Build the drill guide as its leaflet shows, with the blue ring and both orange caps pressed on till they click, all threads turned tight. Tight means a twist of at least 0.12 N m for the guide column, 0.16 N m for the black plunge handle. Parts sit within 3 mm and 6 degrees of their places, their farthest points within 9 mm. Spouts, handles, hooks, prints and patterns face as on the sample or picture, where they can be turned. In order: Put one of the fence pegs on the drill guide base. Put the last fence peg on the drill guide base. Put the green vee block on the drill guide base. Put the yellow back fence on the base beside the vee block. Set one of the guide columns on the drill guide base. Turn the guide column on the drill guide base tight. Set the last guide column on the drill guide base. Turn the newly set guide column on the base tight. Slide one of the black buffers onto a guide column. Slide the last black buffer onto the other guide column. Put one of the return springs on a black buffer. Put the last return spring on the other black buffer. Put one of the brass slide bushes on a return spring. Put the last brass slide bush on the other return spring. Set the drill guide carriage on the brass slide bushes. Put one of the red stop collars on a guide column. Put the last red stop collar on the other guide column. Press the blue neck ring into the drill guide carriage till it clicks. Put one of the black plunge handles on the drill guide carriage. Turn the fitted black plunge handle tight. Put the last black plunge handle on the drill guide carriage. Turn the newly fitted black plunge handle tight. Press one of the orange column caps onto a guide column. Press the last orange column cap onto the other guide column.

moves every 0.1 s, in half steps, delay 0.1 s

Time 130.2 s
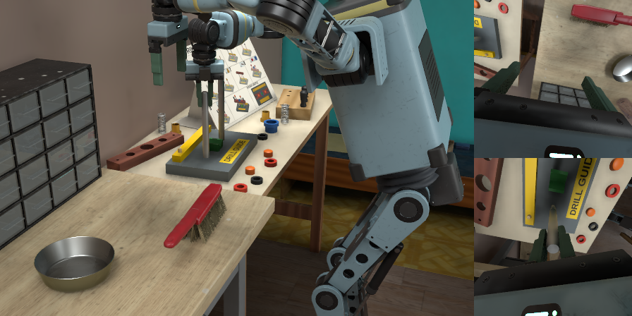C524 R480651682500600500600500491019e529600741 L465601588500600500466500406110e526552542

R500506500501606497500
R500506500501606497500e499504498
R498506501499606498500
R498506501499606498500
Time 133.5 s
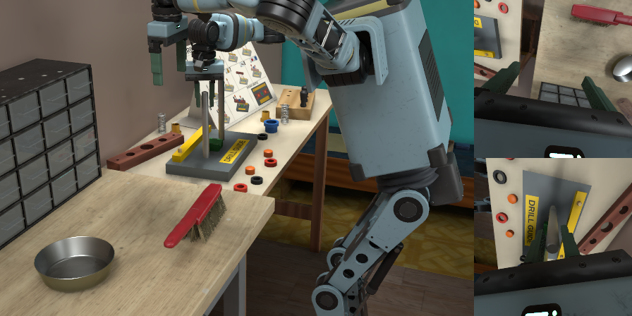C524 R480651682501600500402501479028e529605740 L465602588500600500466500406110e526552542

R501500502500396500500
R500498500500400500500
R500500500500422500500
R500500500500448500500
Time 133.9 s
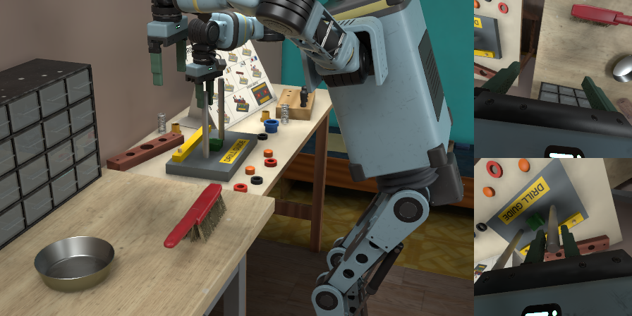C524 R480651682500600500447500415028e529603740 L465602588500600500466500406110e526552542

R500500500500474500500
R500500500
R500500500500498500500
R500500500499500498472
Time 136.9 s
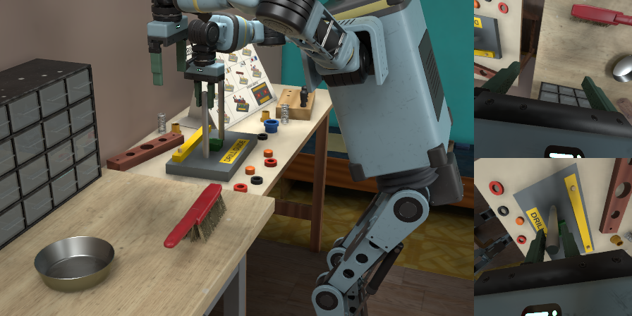C524 R480651682501600500410501544028e529607739 L465601588500600500466500406110e526552542

hold
R500486500
R500460500e497472499
R501440497e495460498
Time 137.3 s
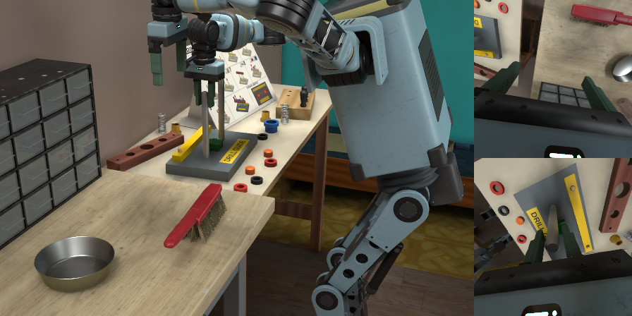C524 R480649682501600500410501544031e529607739 L465602588501600500466500406110e526552542

R504432494498498501500
R520448481491494504500e501510502
R542470467480488509500e511584500
R557494460471486513500e520630496
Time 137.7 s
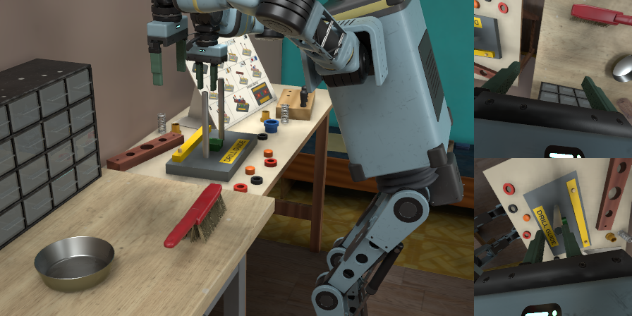C524 R483637679498600495409500541031e529601739 L465601588500600500466500406110e526552542

R568500456462484514500e532636493
R584502451457480516509e543628495
R593510447452478516500e556620504
R595522448451478512517
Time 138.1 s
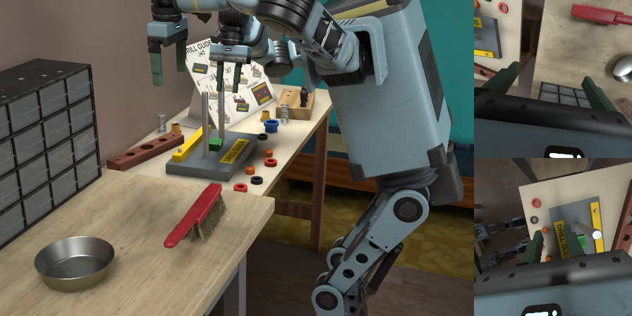C524 R499636669489593466404500529040e535629739 L465602588501600500466500406110e526552542

R584542453449478509500
R570566459449478509504
R548586471461482506500
R530598483477490503500
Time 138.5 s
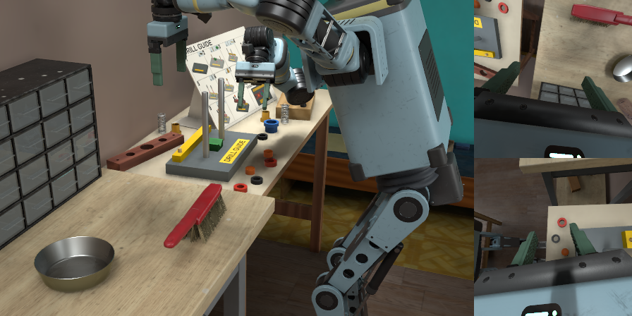C524 R516647660491574433401500513058e553653742 L465602588501600500466500406110e526552542

R512606493
R504610498
R502610499
R501610502
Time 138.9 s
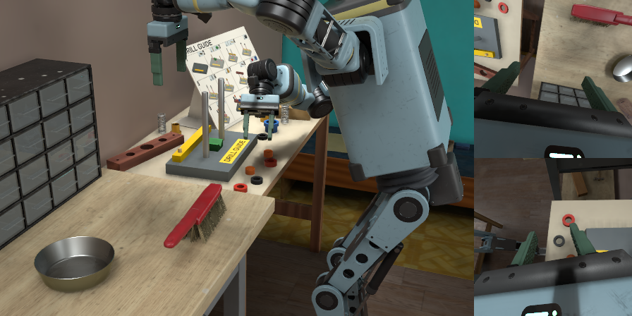C524 R518670658492570429401500511058e570666744 L465602588500600500466500406110e526552542

R501600502500500500500
R498584501e529512503
R500556500
R501524502
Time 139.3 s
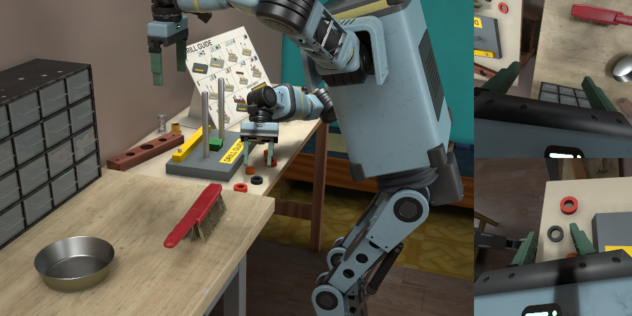C524 R519690658493569428401500510058e579670744 L465602588500600500466500406110e526552542

R500504500
hold
hold
R498508494
R498522486
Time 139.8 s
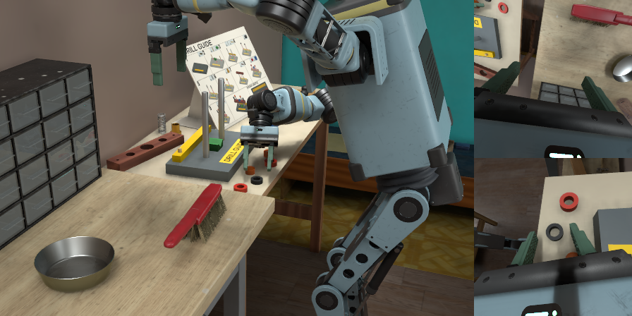C524 R518691658492570429401500510058e580670744 L465602588500600500466500406110e526552542

R498530481
R498530481
R499520487
R500510496
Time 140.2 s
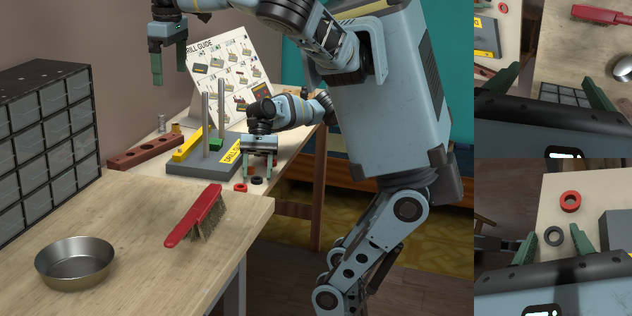C524 R518698654493570429401500510058e581672741 L465602588501600500466500406110e526552543

hold
R500500500500500500497
hold
R500498500500500500497
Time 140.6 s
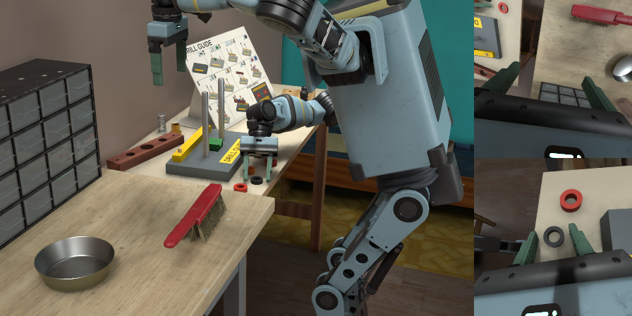C524 R518698654493570429401500510055e581672741 L465602588500600500466500406110e526552542

hold
R498500501500500500497
hold
R500500500500500500497
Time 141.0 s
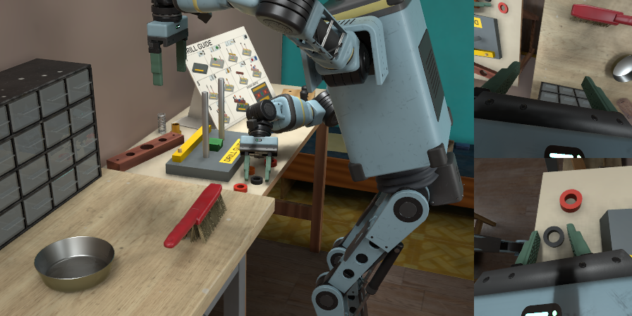C524 R518698654493570429401500510048e581672741 L465602588500600500466500406110e526552542

hold
R500500500500500500497
hold
R500500500500500500497
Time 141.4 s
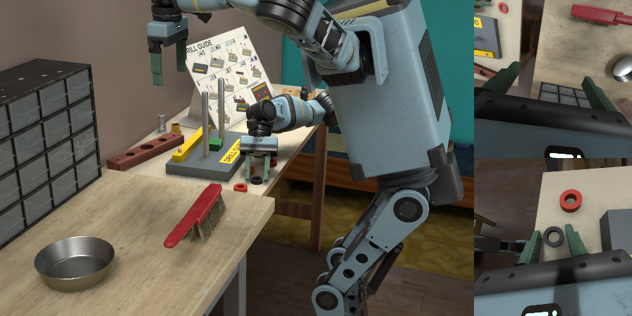C524 R518698654493570429401500510042e581672741 L465602588500600500466500406110e526552542

hold
R500500500500500500497
hold
R500500500500500500497
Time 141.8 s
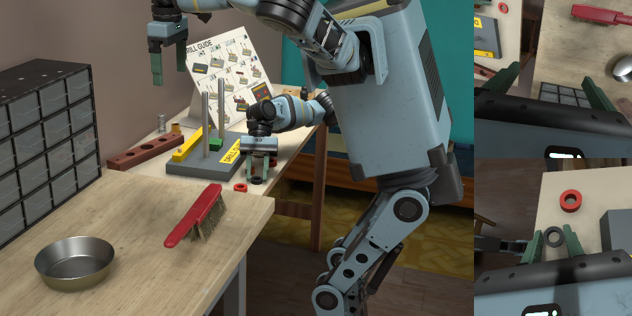C524 R518698654493570429401500510036e581672741 L465602588501600500466500406110e526552542

hold
R500500500500500500497
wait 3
R502476504
R503450512
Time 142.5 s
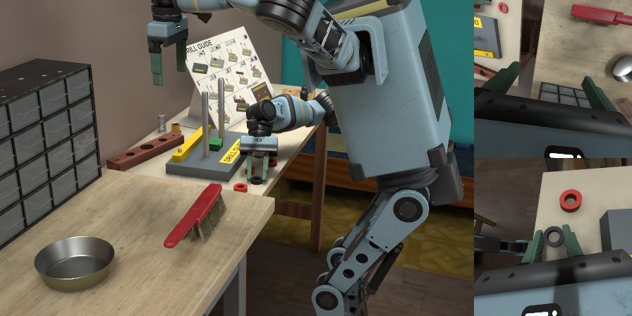C524 R518697654493570429401500510034e581672741 L465602588501600500466500406110e526552542

R505430528500504500500
R510420544500508500500
R513416555500508500500e498482546
R512418560500506500500
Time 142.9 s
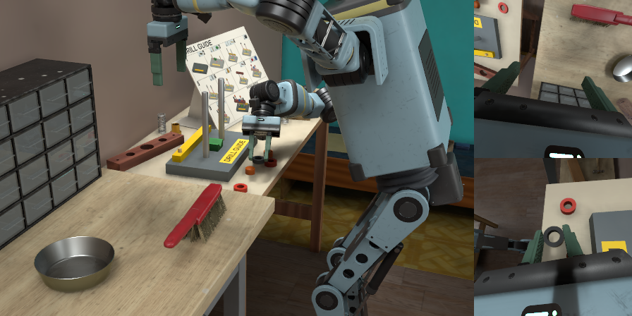C524 R520679663489570429401500515034e580669748 L465602588501600500466500406110e526552542

R511420563499508498500
R507422562499508498500
R495424565500508500500
R481428567500508500500
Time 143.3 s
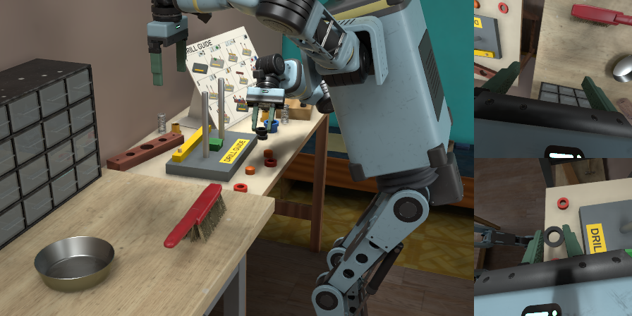C524 R521664675486570430402500520034e580665756 L465602588501600500466500406110e526552542

R464434568500508500500
R450440567500508500500
R443444566500506500500
R443446566498506501500
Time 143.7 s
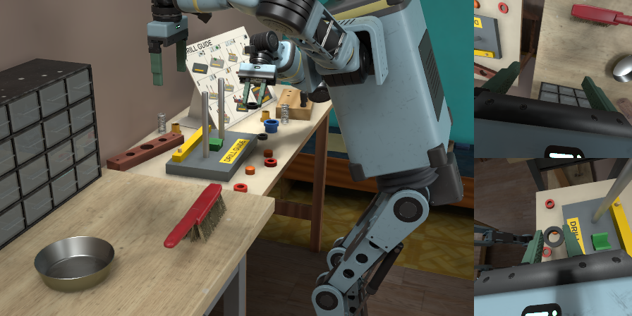C524 R511649691481570431404500527034e572656764 L465602588500600500466500406110e526552542

R443446566500508500500
R441446566500510500500
R441446566500508500500
R443452566500508500500
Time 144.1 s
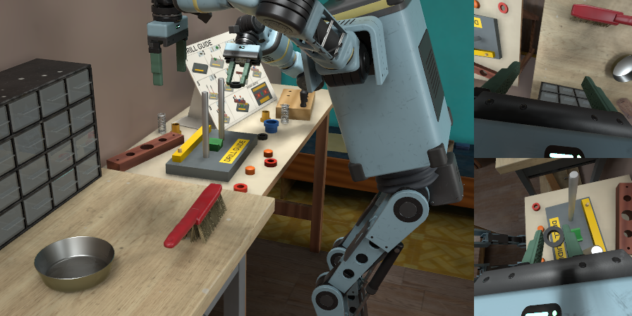C524 R500639704477569432405500532034e567649768 L465602588500600500466500406110e526552542

R451472558500506500500
R461496545500504500500
R478504525
R493502509
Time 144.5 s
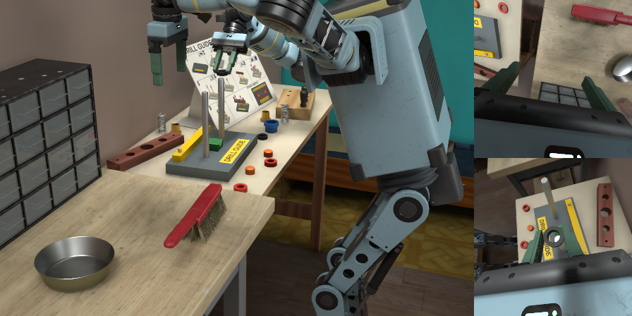C524 R491634715475570433406500535034e563642771 L465602588501600500466500406110e526552543

hold
hold
R499510498
R499522498
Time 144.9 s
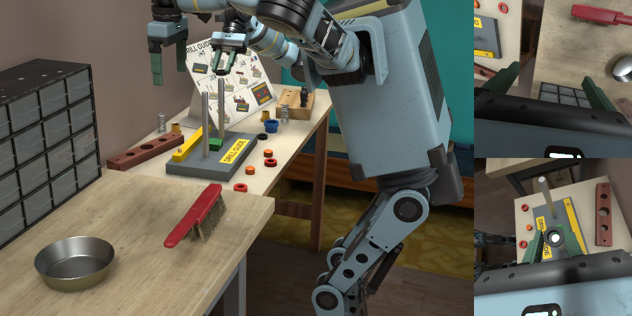C524 R490634716475570433406500535034e562642771 L465602588500600500466500406110e526552542

R499528498
R500530500
R500546500
R500562500
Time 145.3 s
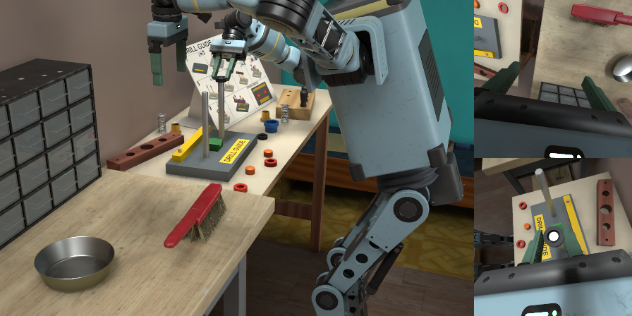C524 R490641716475570433406500535034e565645770 L465602588500600500466500406110e526552542

R500570500
R498572501
R498574501
R500572500
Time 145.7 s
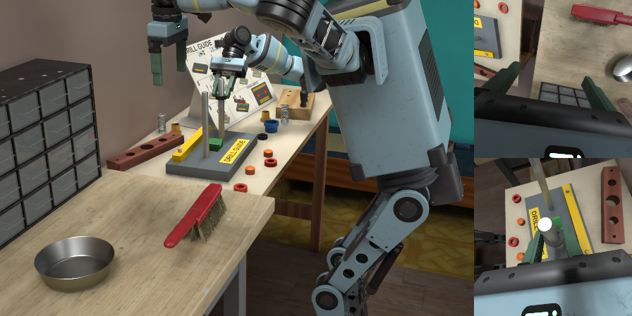C524 R490658716475569433406500535034e571652768 L465602588500600500466500406110e526552542

R500570500
R500572500
R500572500
R500572500
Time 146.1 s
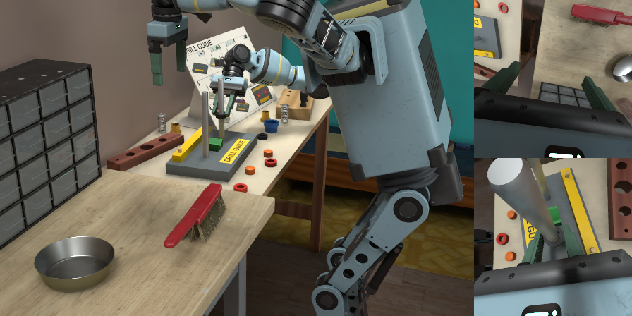C524 R490672716475570433406500535034e575656767 L465602588500600500466500406110e526552542

R498570501
R500568500
R500554500
R500536500
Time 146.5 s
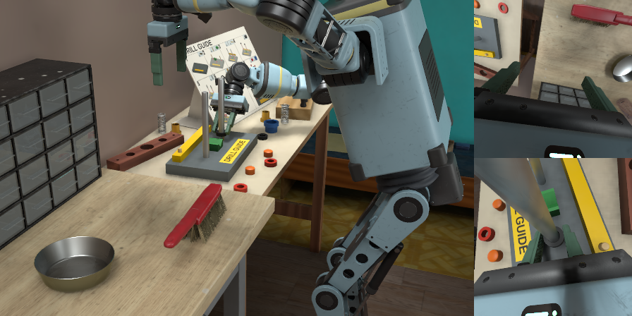C524 R490687715475569432406500535034e579661763 L465602588500600500466500406110e526552542

R500518500
hold
R500502500502502499500
hold
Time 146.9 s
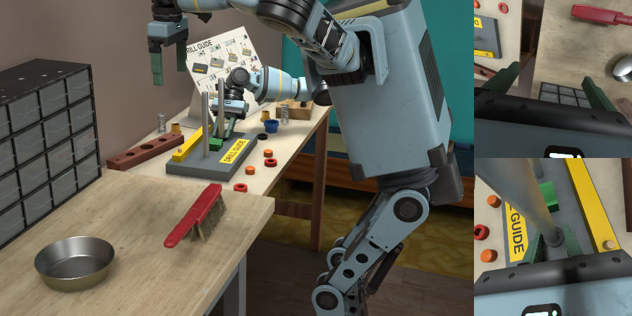C524 R490689715475570433406500535034e579661763 L465602588500600500466500406110e526552542

hold
R500502500500500500513
hold
hold
